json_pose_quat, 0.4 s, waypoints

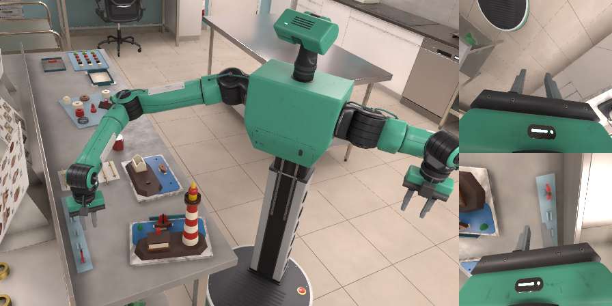R 628 -471 114, 0 1 -100, 82 -57 -1, 23. L 306 450 411, 0 -2 -100, 1 100 -2, 40. Base. Camera 1270 295 1085, -76 -33 -56, -46 88 10
{"right": {"position": [0.628, -0.471, 0.114], "rotation": [0.004, -0.887, -0.461, -0.001], "gripper": 0.023}, "left": {"position": [0.306, 0.450, 0.411], "rotation": [0.002, -0.005, -1.000, 0.009], "gripper": 0.040}, "base": [0.000, 0.000, 0.000]}

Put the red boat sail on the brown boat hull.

{"right": {"position": [0.691, -0.449, 0.102], "rotation": [0.001, -0.887, -0.461, -0.003]}}
